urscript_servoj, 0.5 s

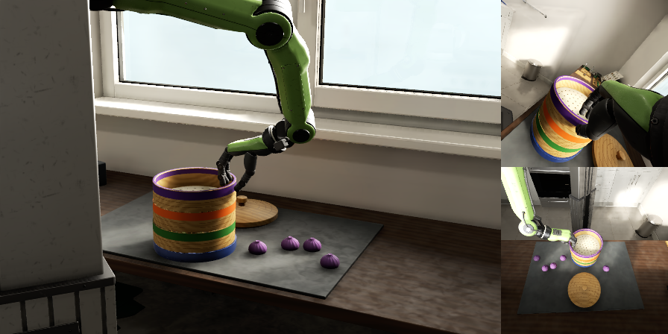R joints -58 71 68 59 40, 190 -495 182, 20 24 -95, 71 63 31, 20, tips 15 29 124, 21 64 126, 4 64 125, -13 65 122. Torso joints 912. Camera -1253 105 668, 88 -39 -28, -41 -91 1
servoj([-1.0158, 1.2393, 1.1837, 1.0333, 0.7056])
rq_move(201)
set_thumb([0.015, 0.029, 0.124])
set_index([0.021, 0.064, 0.126])
set_middle([0.004, 0.064, 0.125])
set_ring([-0.013, 0.065, 0.122])
set_torso([0.912])

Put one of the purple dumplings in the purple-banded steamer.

servoj([-0.9883, 1.2511, 1.0955, 1.2499, 0.7212])
rq_move(200)
set_index([0.021, 0.065, 0.125])
set_middle([0.004, 0.065, 0.125])
set_ring([-0.013, 0.066, 0.122])
